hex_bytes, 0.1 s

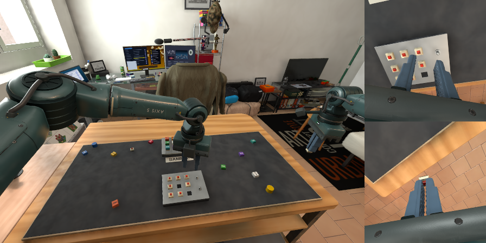R 495 387 428, 0 100 0, 27 0 96, 5. L 30 400 354, -1 100 0, 96 1 -28, 30. Base. Camera 496, 0 53 85, 100 0 0

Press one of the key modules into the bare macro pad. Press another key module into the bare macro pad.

800800800800800800FFA800800800800800800B9D800800800
